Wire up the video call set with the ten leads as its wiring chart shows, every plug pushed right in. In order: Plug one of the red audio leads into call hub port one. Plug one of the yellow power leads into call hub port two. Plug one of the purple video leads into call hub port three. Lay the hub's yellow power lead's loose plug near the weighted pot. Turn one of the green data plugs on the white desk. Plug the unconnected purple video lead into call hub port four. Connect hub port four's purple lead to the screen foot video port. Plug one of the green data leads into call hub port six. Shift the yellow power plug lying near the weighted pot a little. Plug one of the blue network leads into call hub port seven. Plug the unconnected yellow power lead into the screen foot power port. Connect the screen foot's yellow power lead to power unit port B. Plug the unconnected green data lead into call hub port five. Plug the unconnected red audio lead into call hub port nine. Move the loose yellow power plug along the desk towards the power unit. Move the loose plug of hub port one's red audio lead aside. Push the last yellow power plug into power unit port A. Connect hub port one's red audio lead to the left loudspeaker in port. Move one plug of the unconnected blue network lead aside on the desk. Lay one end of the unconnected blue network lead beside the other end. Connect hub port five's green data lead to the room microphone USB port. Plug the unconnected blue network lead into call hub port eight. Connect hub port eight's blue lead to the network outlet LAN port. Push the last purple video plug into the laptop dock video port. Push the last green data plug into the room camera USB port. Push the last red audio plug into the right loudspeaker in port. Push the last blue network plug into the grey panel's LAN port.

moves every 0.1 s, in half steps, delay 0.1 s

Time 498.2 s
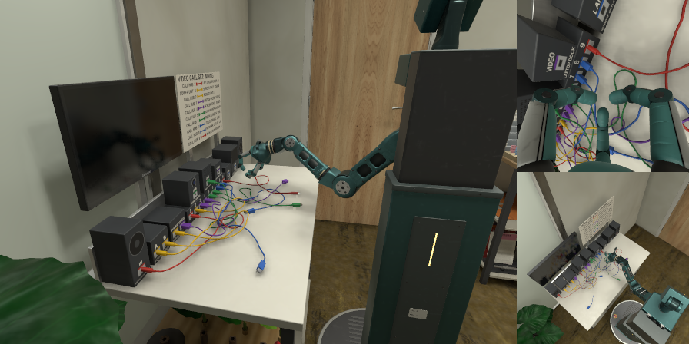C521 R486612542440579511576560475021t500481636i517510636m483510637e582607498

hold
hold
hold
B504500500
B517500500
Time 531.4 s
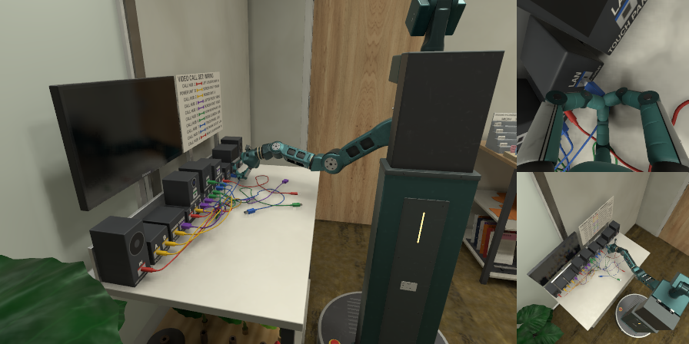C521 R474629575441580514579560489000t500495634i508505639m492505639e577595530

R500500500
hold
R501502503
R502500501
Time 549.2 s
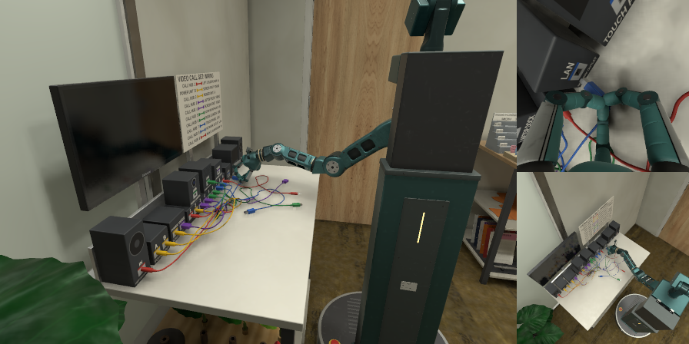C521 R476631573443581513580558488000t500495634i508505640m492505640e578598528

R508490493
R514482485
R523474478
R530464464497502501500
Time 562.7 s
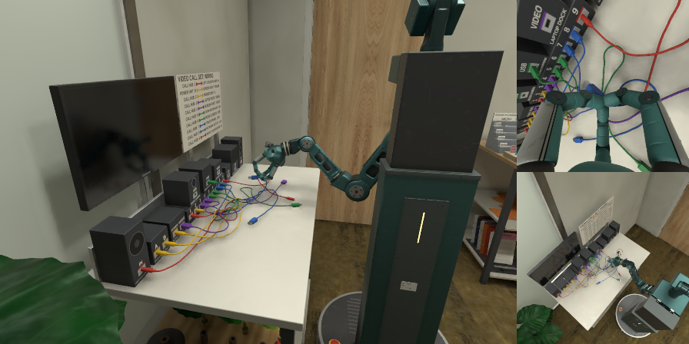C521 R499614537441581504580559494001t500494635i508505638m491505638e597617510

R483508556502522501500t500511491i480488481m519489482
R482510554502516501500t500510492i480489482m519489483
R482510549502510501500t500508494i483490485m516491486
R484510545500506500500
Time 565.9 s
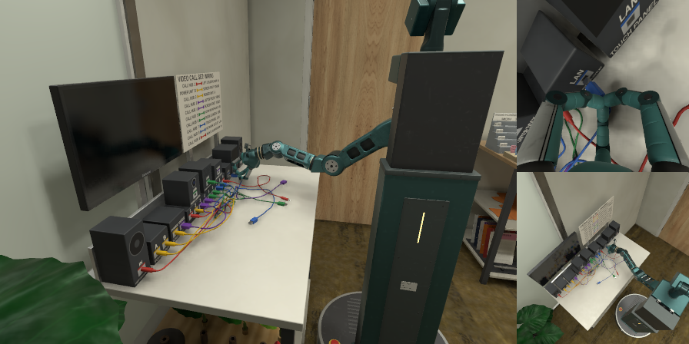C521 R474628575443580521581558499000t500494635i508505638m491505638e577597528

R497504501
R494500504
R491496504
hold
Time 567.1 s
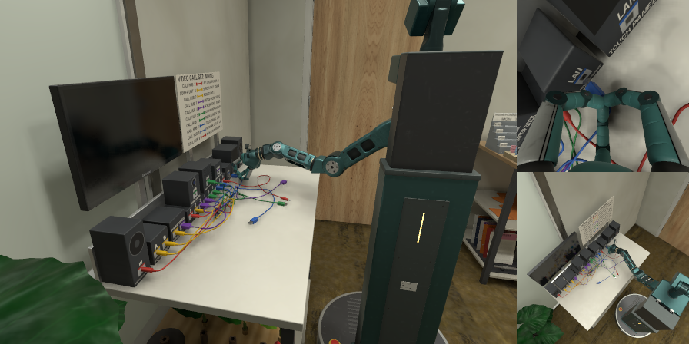C521 R475628575443580522581558499000t500494635i508505638m491505638e578598528

R504498500
hold
hold
R498496504503502499500
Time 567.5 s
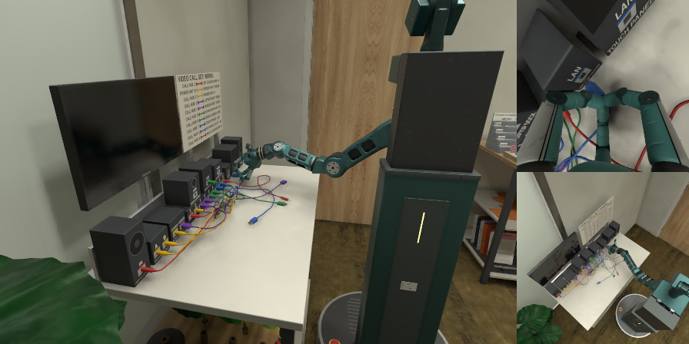C521 R476628575443579522581558499000t500494635i508505638m491505638e579598527

R496492507503504499500
R495492506
R493498505
R494502504
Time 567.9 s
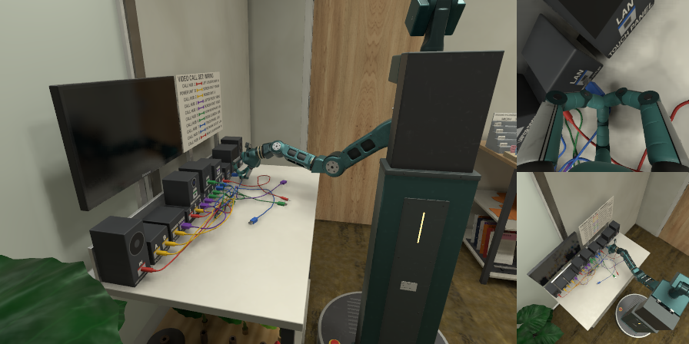C521 R475627575444580523582558498000t500494635i508505638m491505638e578598527

R496504503
R496504503
R494502504
R493500505
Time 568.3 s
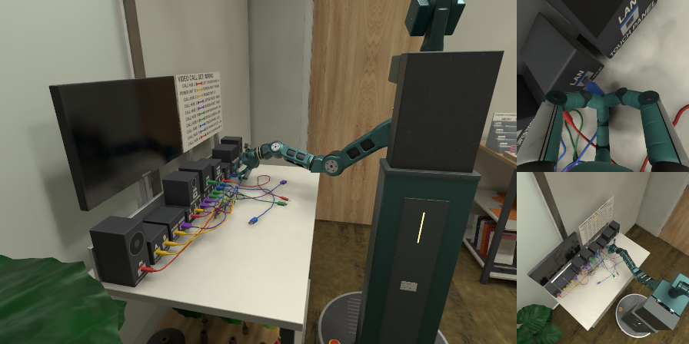C521 R474628575444580523582558498000t500494635i508505638m491505638e577597528

R493498505
hold
hold
hold
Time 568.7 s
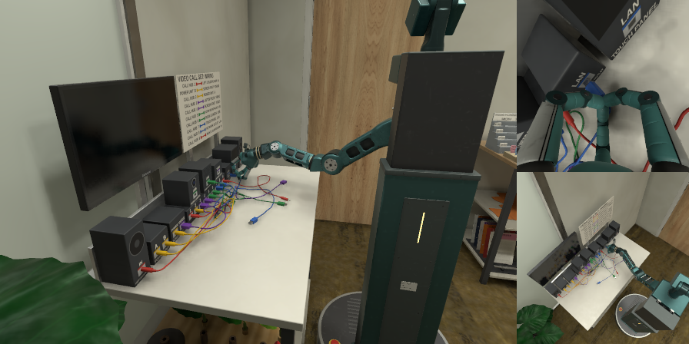C521 R473628576444580523582558498000t500494635i508505638m491505638e576596528

hold
R496500503
R494500504
R491500504
R487500507
R486500506
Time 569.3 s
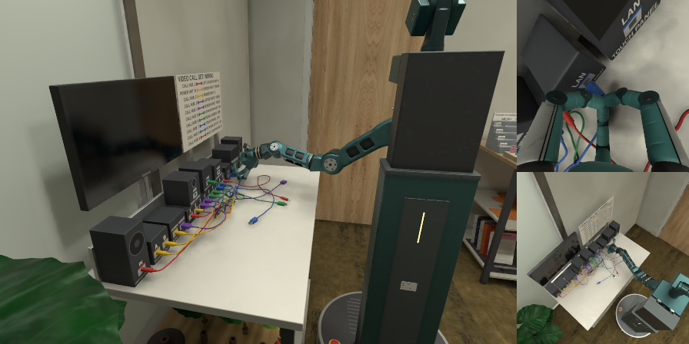C521 R473628576444580523582558498000t500494635i508505638m491505638e576595528

R486498506
R482498509
R479498510
R480498508
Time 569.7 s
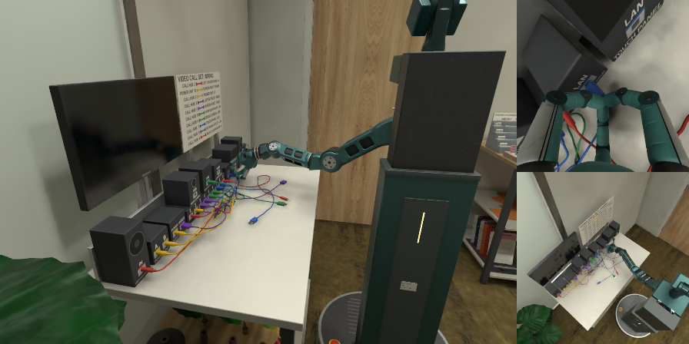C521 R471628576444580523582558498000t500494635i508505638m491505638e574593529

R483496507
hold
hold
R491498504
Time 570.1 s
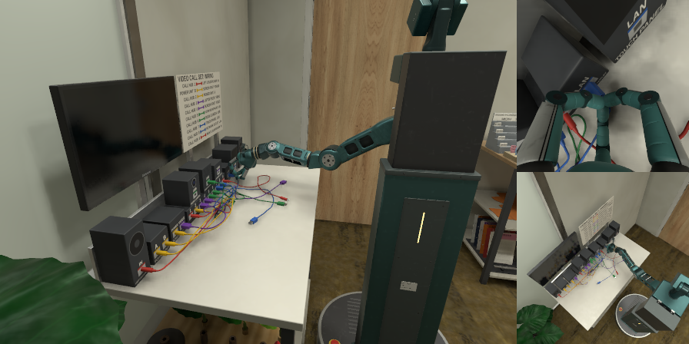C521 R471628576445580523582557498000t500494634i508505638m491505637e573591529

R498498504t500506494i484491485m515491486
R498498504t500496499i497498494m503498494
Rt500488502i507504498m494504498
R500496504t500488503i509505499m492504500
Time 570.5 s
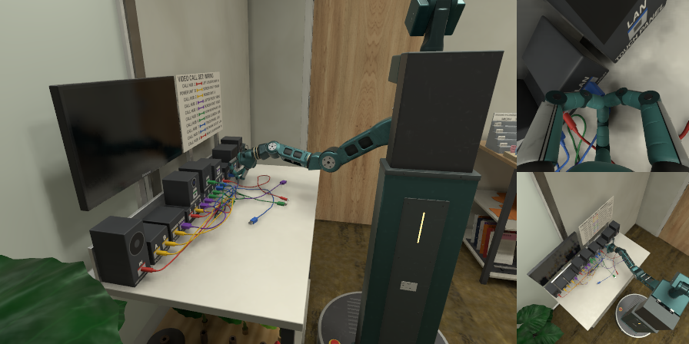C521 R471628576444580523582558498001t500493634i508505637m491505637e574593529

Rt500489503i509505501m492504501
Rt500496501i504502501m495503501
Rt500499500m496502500
hold
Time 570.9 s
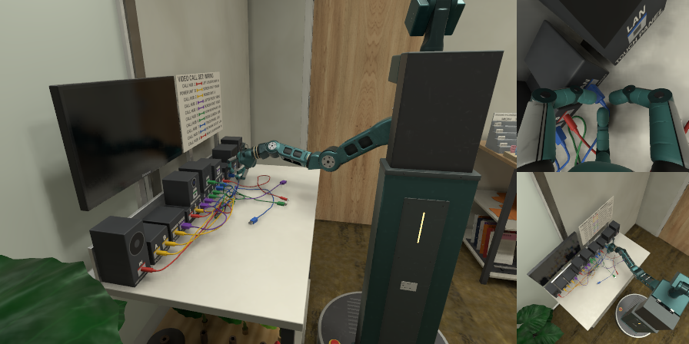C521 R471627577444579524581558498022t500480637i517510636m484509636e574593529

hold
R505498498t500501500
R511490497m498501501
R524478492m498501502
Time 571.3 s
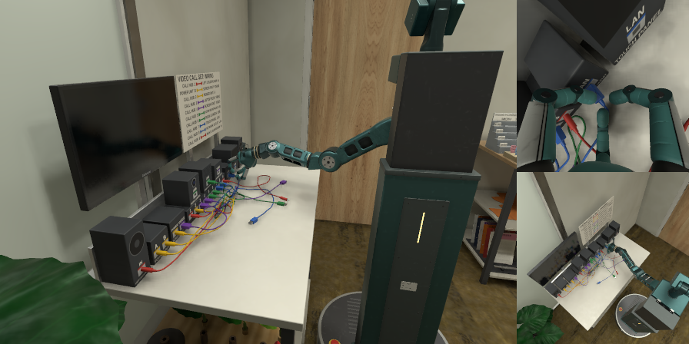C521 R471627577444579524582558498022t500481637i516510636m483510636e574593529

R537464490
R552456486m501499500
R562452484503498499500m502499499
R556456486513496496500m502499499
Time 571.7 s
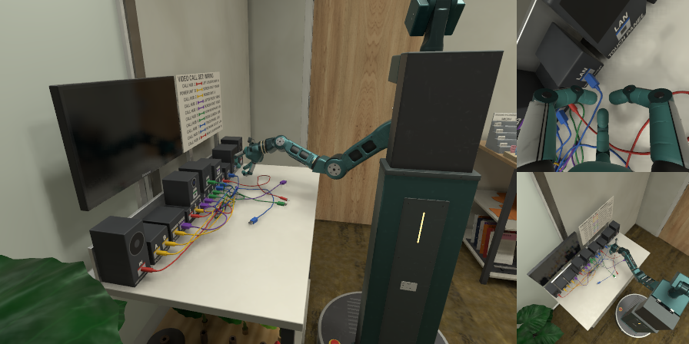C521 R481619574444579524581558499022t500482637i516510636m482511637e580600527

R544464489524494492500
R528474489537490490500
R515482492545488487500
R511486492548488484500
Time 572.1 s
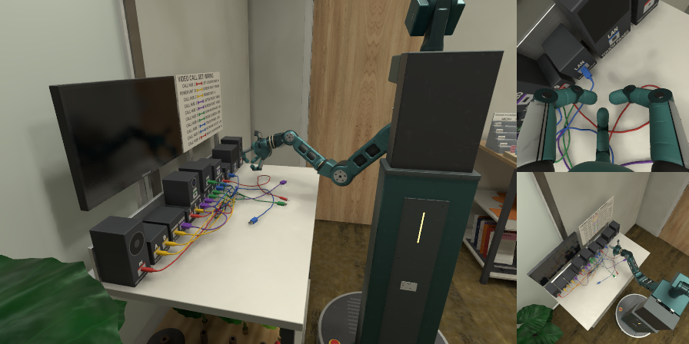C521 R489612572447576538584551516021t500482637i516510636m483510636e585606523

R511488492551488483500
R513490493549488483500
R512490495548488482500
R512492495547488479500
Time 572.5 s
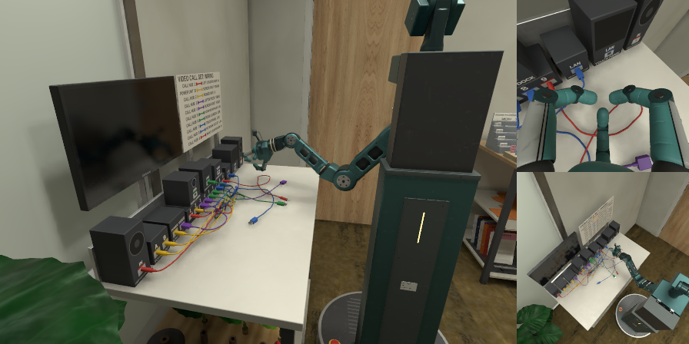C521 R492609571451564560587529540021t500482637i516510636m483510636e587609518

R513494497548488477500
R512494495545488478500
R512496495543488477500
R512494495544488475500
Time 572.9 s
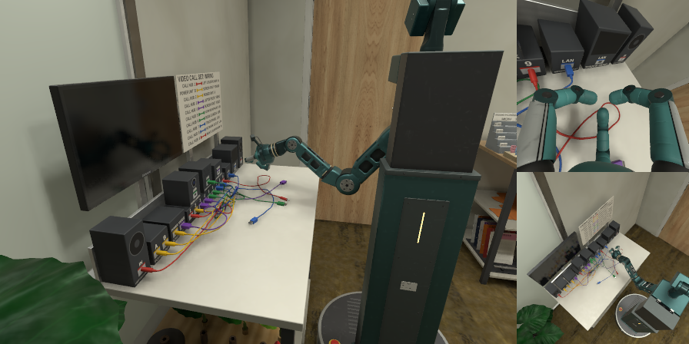C521 R495607571454548575585498553021t500482637i516510636m483510636e588611514

R512494495544488475500
R513498496543486473500
R513498496543486473500
R513498496544486471500
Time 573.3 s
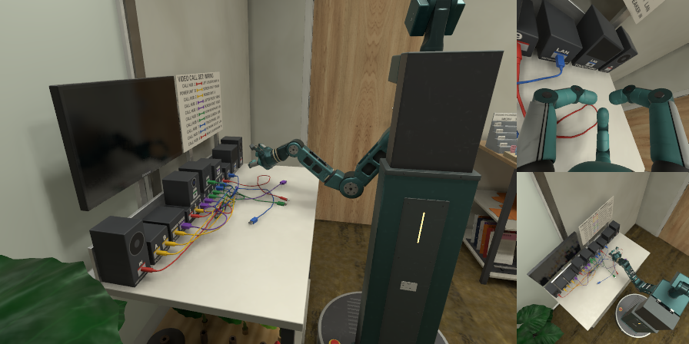C521 R497606570454530584575463555021t500482637i516510636m483510636e591613510

R513498496545488469500
R513498496542488470500
R513498496541486469500
R515498497541486467500
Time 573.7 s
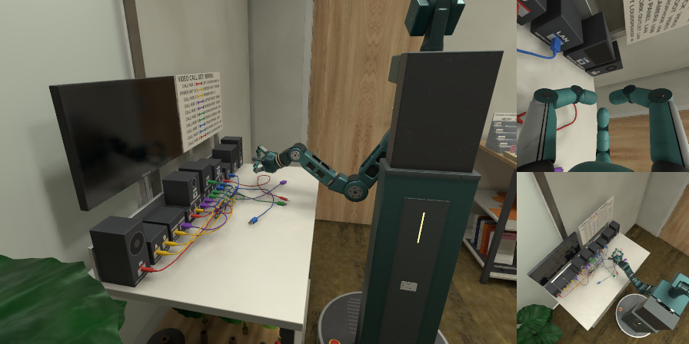C521 R500605569450512586558431544021t500482637i516510636m483510636e594616508

R515500497541488467500
R513500496539488468500
R513502497537488467500
R514502498536488465500
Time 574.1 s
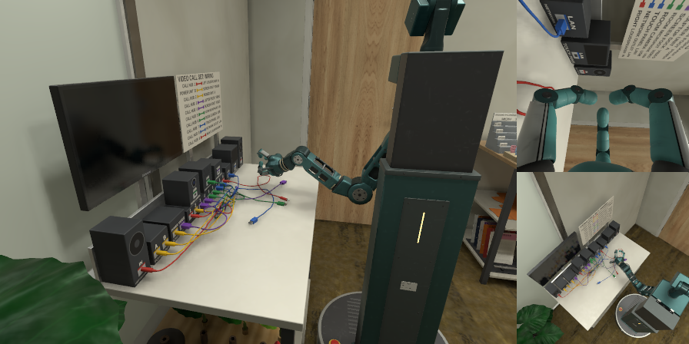C521 R503604568443500582534409524021t500482637i516510636m483510636e598618506

R515502497536486465500
R515502497534488464500
R514502498534488464500
R515504497533488461500
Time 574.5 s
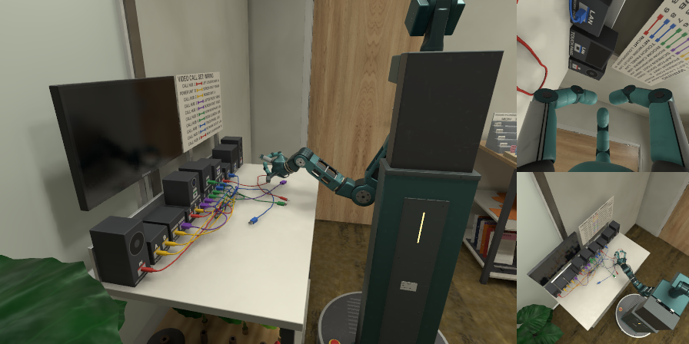C521 R506605567434496575505400499021t500482637i516510636m483510636e601619505

R515506497534488459500
R515502497533488458500
R515498497530488459500
R515498497528488458500
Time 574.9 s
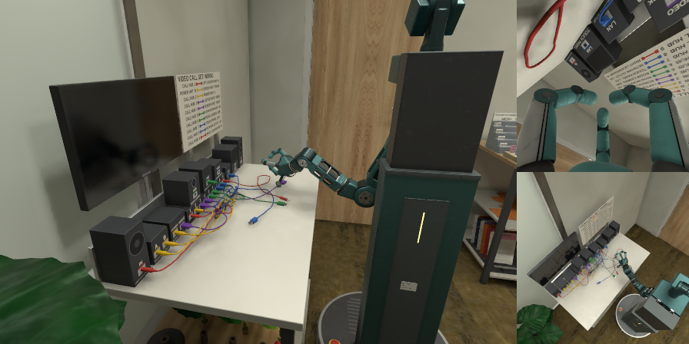C521 R509606566426500567476407474021t500482637i516510636m483510636e603620504

R515500497528490458500
R513502496526490457500
R513506496525490455500
R515510497525490452500
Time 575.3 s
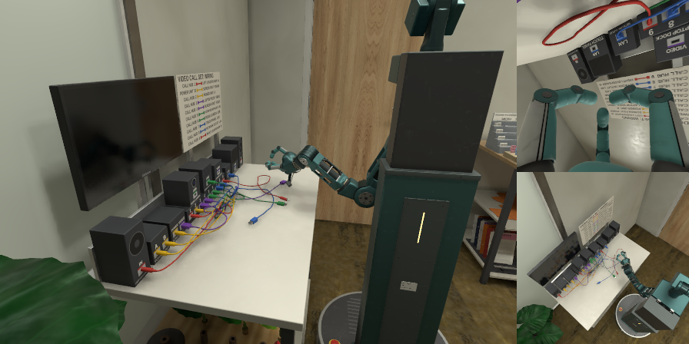C521 R513606565422512562451426453021t500482637i516510636m483510636e603620504

R515516497523490451500
R515520497520490452500
R513522496518490451500
R513520496516492447500
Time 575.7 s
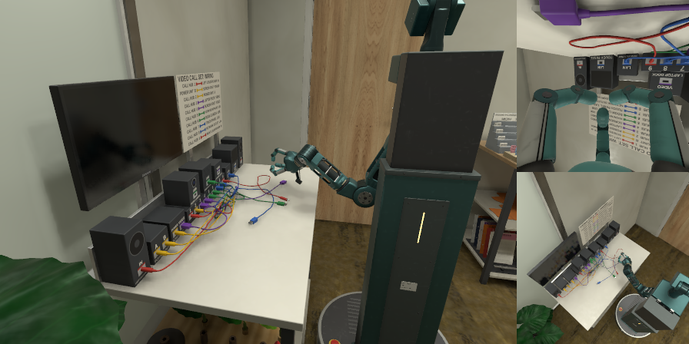C521 R516610564425531559434457438021t500482637i516510636m483510636e602620503

R513518496514492446500
R513516496511492447500
R512516495508494448500
R512514495507494447500
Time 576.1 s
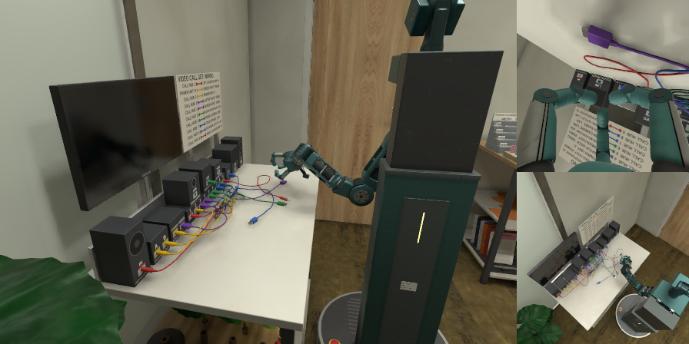C521 R520615563439553559428492431021t500482637i516510636m483510636e597618503

R511514497505496446500
R509512496503496445500
R509510496500496446500
R508510497499498445500
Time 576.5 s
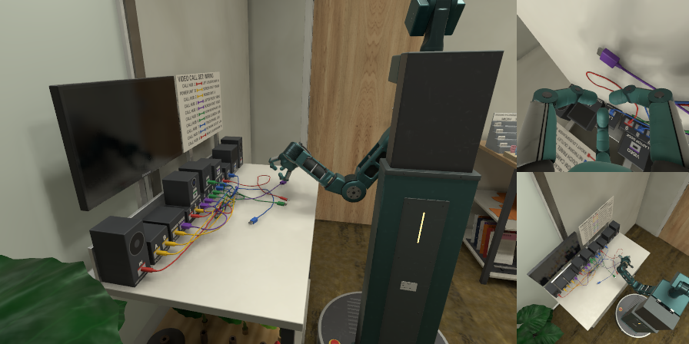C521 R522618562463572559434523429021t500482637i516510636m483510636e590614504

R506510496499500445500
R506514496498500447500
R505520498495500448500
R503522499493500447500
